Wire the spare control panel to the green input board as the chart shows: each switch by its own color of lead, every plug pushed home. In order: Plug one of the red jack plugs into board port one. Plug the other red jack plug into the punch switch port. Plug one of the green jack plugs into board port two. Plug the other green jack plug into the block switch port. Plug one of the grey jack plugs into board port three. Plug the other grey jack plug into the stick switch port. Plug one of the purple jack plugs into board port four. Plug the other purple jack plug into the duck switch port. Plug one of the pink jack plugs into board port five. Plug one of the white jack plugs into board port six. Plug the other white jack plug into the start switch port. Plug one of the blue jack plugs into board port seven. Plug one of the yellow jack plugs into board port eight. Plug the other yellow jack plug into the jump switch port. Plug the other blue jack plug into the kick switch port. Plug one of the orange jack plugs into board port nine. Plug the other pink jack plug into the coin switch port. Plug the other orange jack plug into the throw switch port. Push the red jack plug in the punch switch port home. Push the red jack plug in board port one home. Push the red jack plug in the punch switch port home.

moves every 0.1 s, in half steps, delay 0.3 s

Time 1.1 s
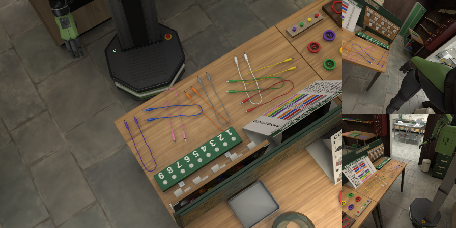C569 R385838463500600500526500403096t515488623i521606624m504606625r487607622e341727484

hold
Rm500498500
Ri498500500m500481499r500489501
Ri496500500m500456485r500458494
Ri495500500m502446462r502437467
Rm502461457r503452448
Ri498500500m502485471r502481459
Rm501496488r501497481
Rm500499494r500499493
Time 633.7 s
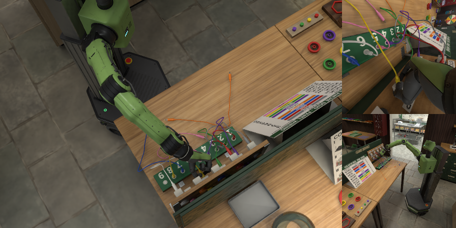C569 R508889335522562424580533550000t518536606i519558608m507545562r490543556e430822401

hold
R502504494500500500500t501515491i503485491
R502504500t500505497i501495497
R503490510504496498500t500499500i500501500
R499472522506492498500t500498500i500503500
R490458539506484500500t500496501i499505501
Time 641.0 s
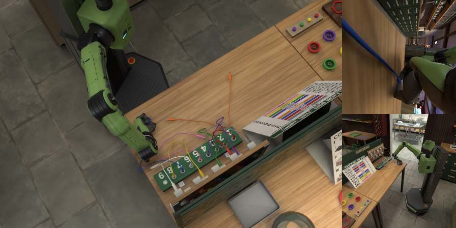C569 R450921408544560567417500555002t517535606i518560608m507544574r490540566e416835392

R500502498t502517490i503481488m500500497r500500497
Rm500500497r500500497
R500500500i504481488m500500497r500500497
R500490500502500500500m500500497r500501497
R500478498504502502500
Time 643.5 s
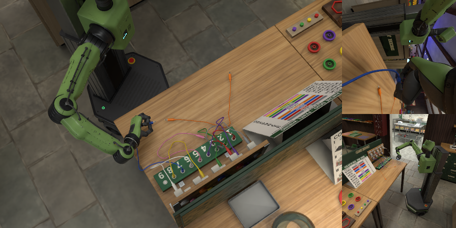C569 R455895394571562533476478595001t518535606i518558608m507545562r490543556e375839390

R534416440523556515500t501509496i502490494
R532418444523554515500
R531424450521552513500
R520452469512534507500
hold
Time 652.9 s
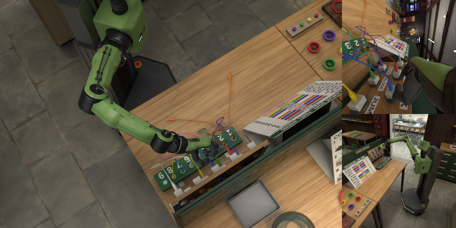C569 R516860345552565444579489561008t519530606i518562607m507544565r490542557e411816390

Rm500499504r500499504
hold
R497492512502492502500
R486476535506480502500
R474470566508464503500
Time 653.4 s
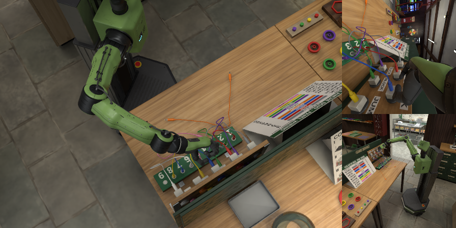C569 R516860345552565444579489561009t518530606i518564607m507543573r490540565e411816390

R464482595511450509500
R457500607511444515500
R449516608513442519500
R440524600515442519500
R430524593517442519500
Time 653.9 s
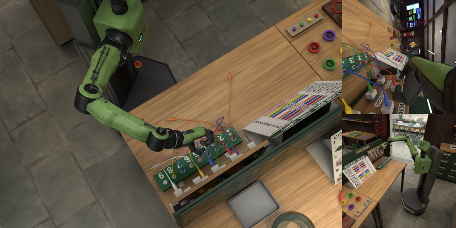C569 R512856358561569462562488577009t518530606i518564607m507543574r490540566e407816391

R442518570515456513500
R470510534507478508500
R491504511502492504500
R498502502
hold
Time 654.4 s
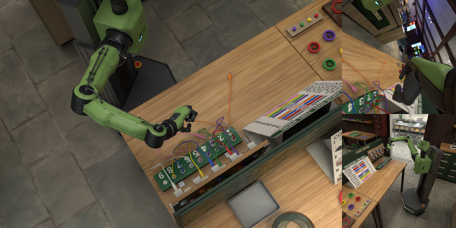C569 R498861384559580501521483596009t518530606i518564607m507543574r490540566e403818390

hold
hold
B503500508
B509500521
R504502502 B515500534
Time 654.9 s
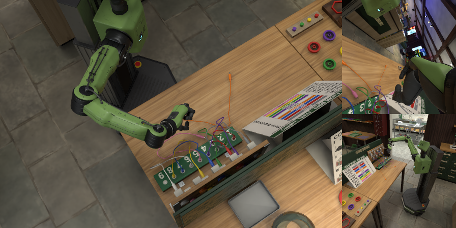C569 R496861385558581504518482597009t518530606i518564607m507543574r490540566e404818390

B520501544
B525501554
B528501560
B529501563
R502500502 B529501567
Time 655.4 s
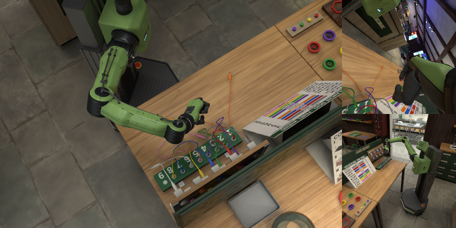C569 R515861394557581511507482598009t518530606i518564607m507543574r490540566e422818388

B529501566
B527501561
B523501553
B518500543
B513500531
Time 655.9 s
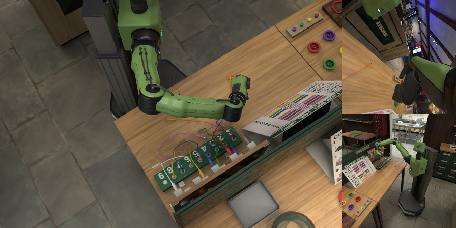C569 R560861423552581526479482596009t518530606i518564607m507543574r490540566e476818392

B507500517
R498498498
hold
hold
hold
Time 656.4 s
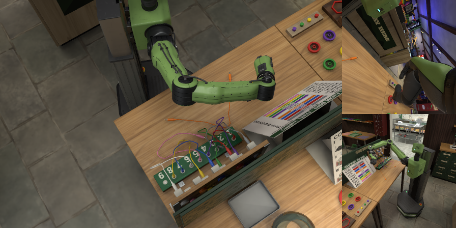C569 R576862438548582532468482593009t518530606i518564607m507543574r490540566e493818397

hold
hold
hold
hold
R481538511500478498500
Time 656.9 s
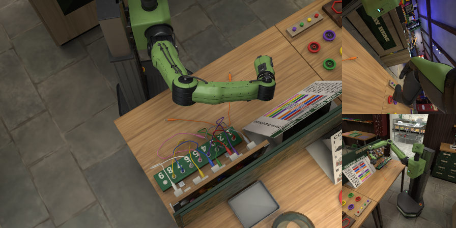C569 R576861438549581532468482593009t518530606i518564607m507543574r490540566e493818397

R457576523500456498500
R444588534498446500500
R439578544498446500500
R435574552496446500500
R437574552494446500500
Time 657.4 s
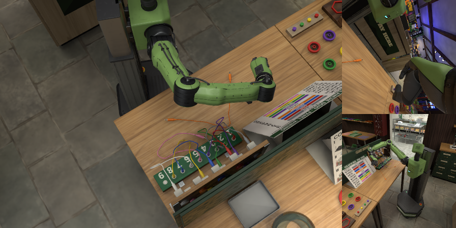C569 R572869441544581539454483587009t518530606i518564607m507543574r490540566e495820396

R443582548494446500500
R449586541494446498500
R454588537492448499500
R460582535492452501500e579492581
R468568528492460501500
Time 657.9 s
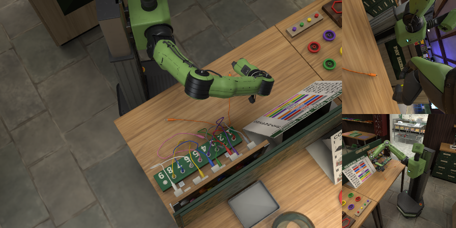C569 R555890454521583553418486555009t518530606i518564607m507543574r490540566e507818404

R475550522494470500500
R485530513498484500500
hold
R500500500500500500500
R500498500
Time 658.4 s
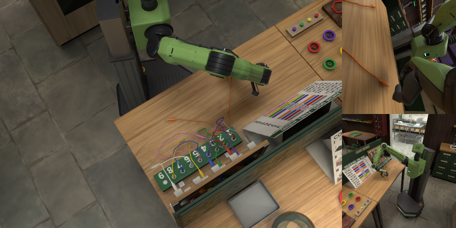C569 R544910463499586551403488519009t518530606i518564607m507543574r490540566e526816423

hold
hold
R500500500
hold
hold
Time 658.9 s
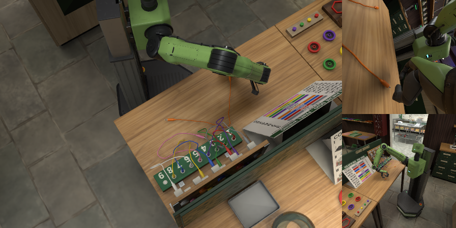C569 R543911463498586551402488516009t518530606i518564607m507543574r490540566e527816424

hold
R502510494519508491500
R501520490537516482500
R501530484543520477500
R501534486537520480500
R502534496519514485500
R500532500503506492500
R500526502498502494500
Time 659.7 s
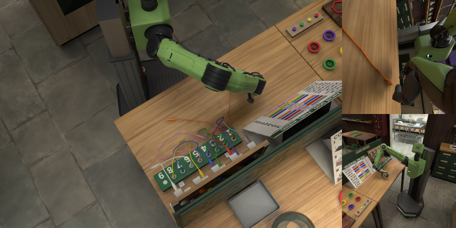C569 R544915462512573568403494524009t518530606i518564607m507543574r490540566e520825409

R500520502
R500510500498500498500
R500506500i500500501
hold
hold
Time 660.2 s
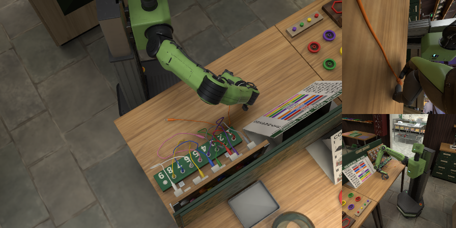C569 R545922461523565572405501530008t517530606i518564607m507543574r490540566e517832403

hold
Rt501504501i500496501
hold
Rt501504500
Rt501503500i501495501
hold
Rt501499500
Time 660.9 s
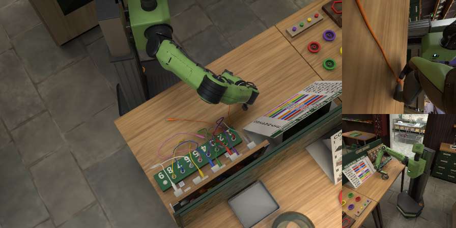C569 R544922461523566572405501530005t517532606i518563607m507543574r490540566e518832404

R504506498t501497500i501495500
hold
R504504498i500495500
Ri500495500
Ri501495500
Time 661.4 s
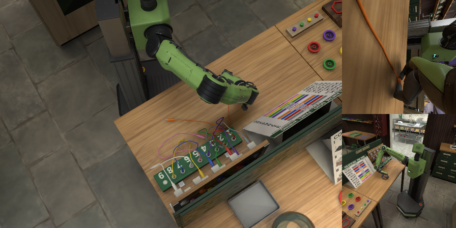C569 R544922462523566572405500530003t517533606i518560608m507543574r490540566e518832403

R504502498t501504498i501496498
R504496498500500500500t501512495i502490494m500500498r500500498
R502486498502498502500t502519490i503484489m500500497r500500497
R500468500504498506500m500500497r500500497
R500448500505498508500t501514493i503486492m500500497r500500497
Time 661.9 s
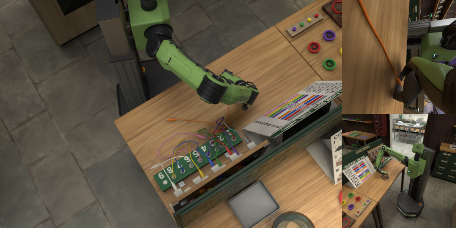C569 R545922461523566572405501530001t518533605i519556608m507543574r490540566e517832403

R500450500504496506500t500509496i501490495m500500497r500500497
Rm500500497r500500497
R500494500m500500497r500501497
Rm500500497r500501497
Rm500500497
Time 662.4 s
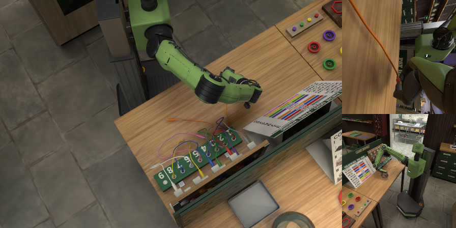C569 R545913461518564574404495528001t518534606i518557608m507543569r490540561e515829403

Rr500501498
R505480508500506498500t500508496i502492495m500501498
R514444523500516496500t500506497r500501499
R516412535500524494500i502493496m500501499r500501499
R512394537502528496500m500501499
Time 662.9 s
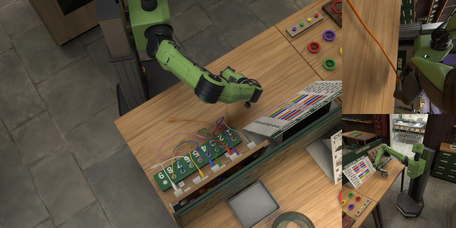C569 R545912461518564575404495528001t518534606i518557608m507543564r490542557e514828402

R504388534504528500500i501493495
R494386528504526504500t500507497i500492495
R483388521503522510500t500508496
R473394512501520516500i501491494
R466400500499518522500t500510495i502490494
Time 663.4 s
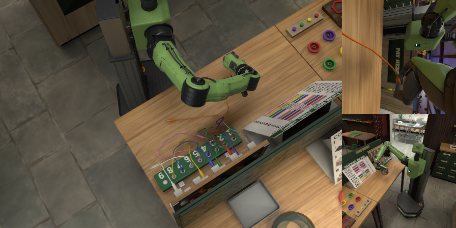C569 R548886470536563568413497549001t518534606i520556608m507545562r490543555e496822396

R459408491496516526500
R455418483490514529500t501509495
R450424475486514533500
R446428467484516535500
R441432462480516535500
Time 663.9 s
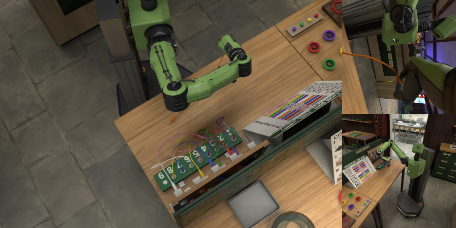C569 R541862471537570561423486562001t518534606i518556608m507545562r490543555e483820393

R439436456476518536500
R435438452474520538500
R433440450474522538500
R429444448472524536500
R443458460478520527500
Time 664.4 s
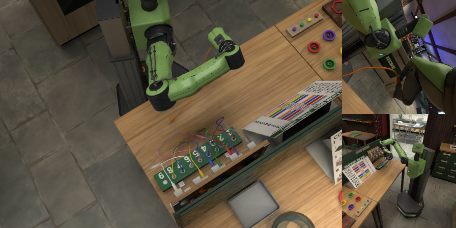C569 R526843461521588543440477576001t518534606i518556608m507545562r490543555e470817393

R473480480
hold
Rt500508497i502492495
R502502500498500502500t499504498i501495497
hold
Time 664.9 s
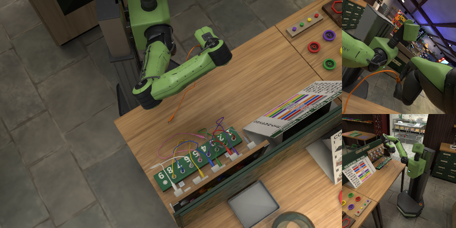C569 R510831450503597524460480590001t518534606i518556608m507545562r490543555e461816394

Rm500500501r500500501
hold
hold
B501500497
B502500489
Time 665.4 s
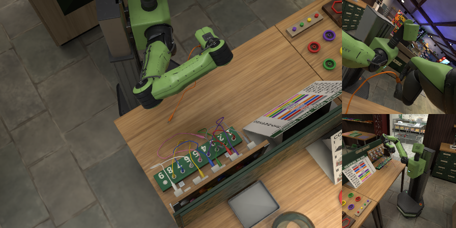C569 R510832450502597523461480590002t517534606i518556608m507545563r490543556e461816394

B505500477
R498498500 B507500465
B510500454
B512499444
B513499435
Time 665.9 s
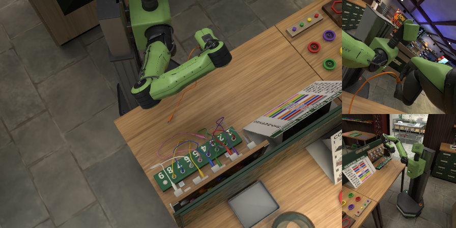C569 R509832447503597523465480591001t517534606i518556608m507545563r490543556e456816394

B514499430
B516499426
B517499422
B516499421
B516499422
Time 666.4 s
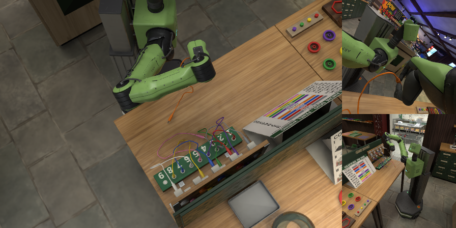C569 R502832436508597522484480597001t517534606i519556608m507545563r490543556e440816394

B516499425
B515499430
B513499437
B511499445
Rt501503498i501496497 B509499455
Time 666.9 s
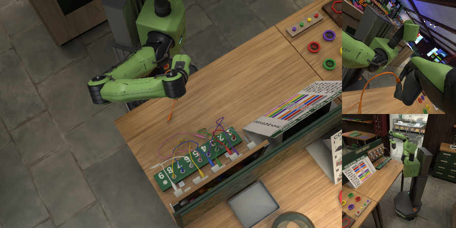C569 R488831422514597519512480597001t517534606i519556608m507545563r490543556e418816399

B507499466
B505500478
B502500490
R502500500
hold
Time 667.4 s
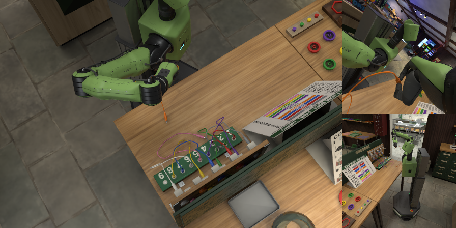C569 R477831416517597516530480593001t517534606i519556608m507545563r490543556e404816407

hold
hold
hold
hold
hold
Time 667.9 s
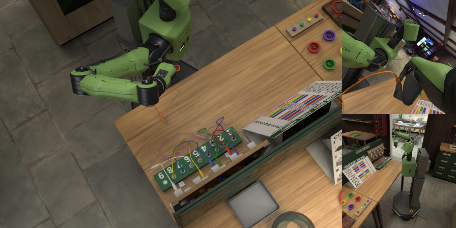C569 R476832415517597515532480593001t518534606i519556608m507545563r490543556e402816408

hold
hold
hold
hold
hold
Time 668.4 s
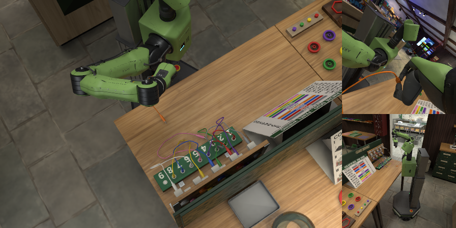C569 R476832415517597515532480593001t518534606i519557608m507545563r490543556e402816408

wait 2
R501494456514504505500
R500494410529508508500
R498504380535512510500t501504499
R496516378535516510500t501505498i501494497
R495526384533522508500t500506497i501493496
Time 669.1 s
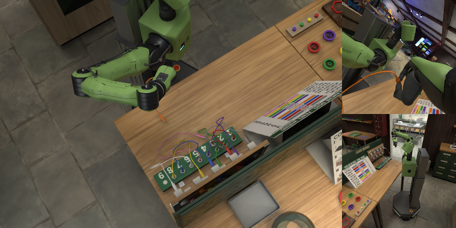C569 R476830407515596525535472589002t518534606i519557608m507545563r490543556e406818402

R497534388531528508500t500507497i501492496
R497542388529536508500t501508496m500500499r500500499
R495548388527542508500t501509496i502491495
R489550392527546508500
R479554397527548508500t501510495i502490494
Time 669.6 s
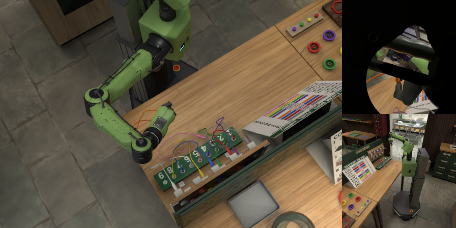C569 R475837379517586547553451570002t518534606i518557608m507545563r490543556e413827391

R470558404527548512500
R462564412527546514500
R461570424527542518500
R460576438527538520500e507540490
R461582452526534524500
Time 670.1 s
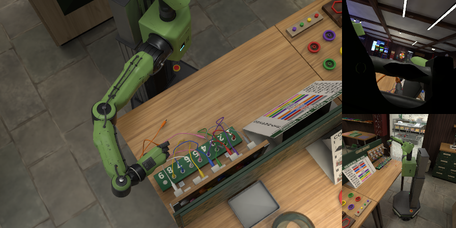C569 R470851353533574558578444527002t518534606i519556608m507545562r490543555e417839383

R461586462524530527500
R462584472522526527500
R461584480522524527500
R457580487522522527500
R455576491520520527500
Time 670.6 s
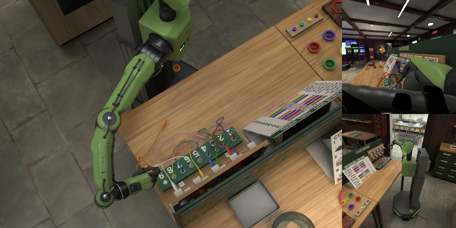C569 R459872339539566564590459487002t518534606i519556608m507545562r490543555e418850380

R454574497518518527500
R458568499516518525500
R476556494511516521500
R497544486505516518500t501509496i502492496
R527530476497514512500i502491495
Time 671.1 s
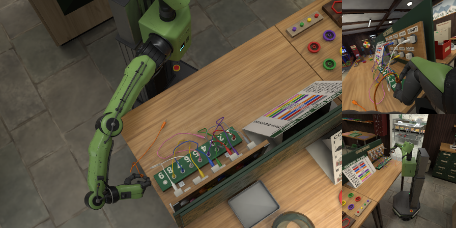C569 R447893337537562570592486464001t518534606i519556608m507545562r490543555e418858380

R548518473493512508500
R559514480t501507497i501492496
R559514490496504502500t501508496i501491495
R556516502500500500500t501509495
R553516513502496498500t501510495i501490494
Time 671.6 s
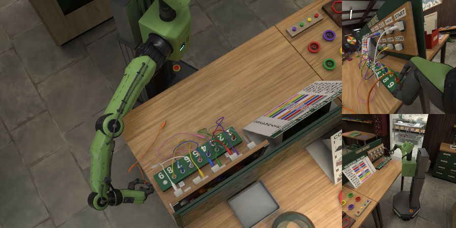C569 R452902332538565566588498452001t518534606i519556608m507545562r490543555e418859380

R547516521504494498500
R540514523504494498500
R523508517504496498500t501507497i502493496
Rt500505498i501495497
Rm500500501
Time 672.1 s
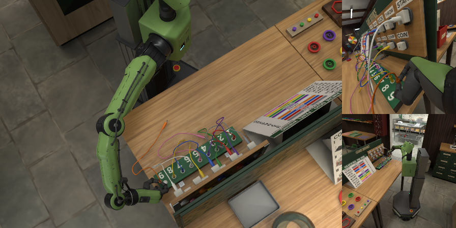C569 R467907336536563569589498455001t518534607i518556608m507545562r490543555e419857379

Rr500500501
hold
hold
hold
hold
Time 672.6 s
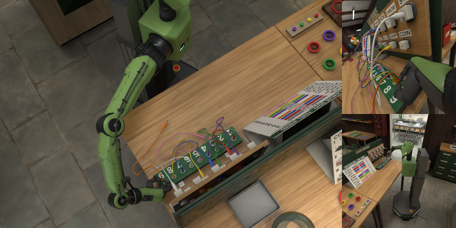C569 R468907336536563569590498456001t517534607i518556608m507545563r490543556e419857379

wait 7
R508504499494494504500
R514508501489490509500
R512508501491492509500
R504508500
R498508500
R498510498500502500500
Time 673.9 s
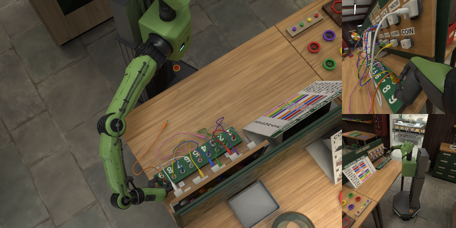C569 R469908336530567568592499460001t517534607i518556608m507545563r490543556e421855378

R500510498500504500500
R500508496500504500500
hold
R500502498500502500500
R500502500t501506497
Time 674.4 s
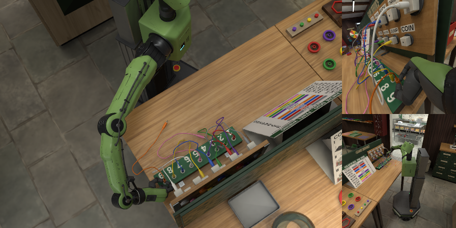C569 R469911336531568566591500458001t517534607i519556608m507545563r490543556e421855378

Rt501507497i501494497
hold
R500506500t501512494i502490494m500500501
R498510500500502500500t502517490i503485490
R498512502t502519488i504483488
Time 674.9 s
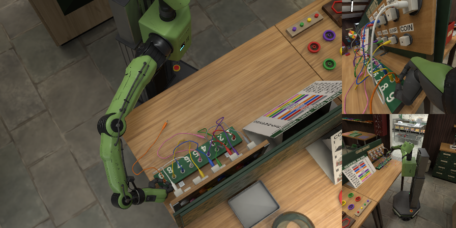C569 R469911336531568566590500457001t518534607i519556608m507545563r490543556e421855378

R500510504500500500500t502521487i504481487m500500499
R502508504
R502510500500502500500
R502512500r500500499
R500512500500502500500
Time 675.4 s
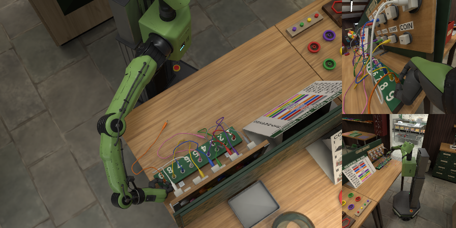C569 R469912336532568566590500457001t518534607i519556608m507545564r490543556e420856379

R500512500
R500512502
hold
hold
hold
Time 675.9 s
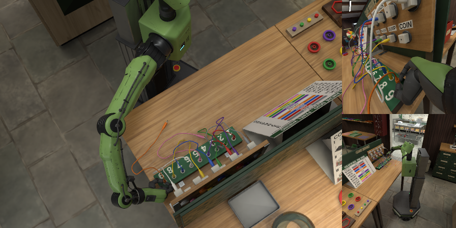C569 R469914336533569565590499456001t518534607i519556608m507545563r490543555e420857379

R500506500t501511494i502490494
R498502498t500501500i500499500
R493492490498502500500t499498500i499501500
R485480479496504500500t499496501i499503500
R466466472494506502500t500495500i499507500m500500501r500500501
R450458469494506502500i499507500m500499505r500499505
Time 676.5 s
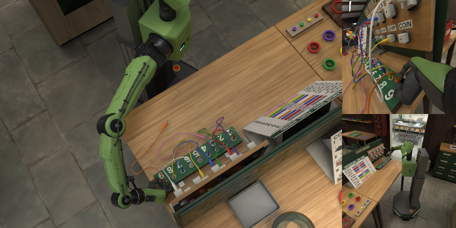C569 R468914335533569565589500455001t518534607i520556608m507545563r490543555e420857379

R432450476496504502500m500500506
R423444487m499500506r500499505
R422440509504496500500m499500505r500499505
R431444524508490497500m500499505r500499505
R459464523508492497500m500500502r500499503
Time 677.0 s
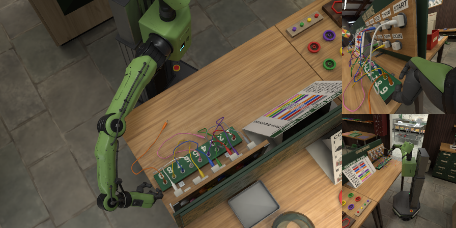C569 R456904328535572560587499451010t518530606i518564608m507545568r490542560e420856379

Rm500500502r500499502
hold
hold
hold
hold
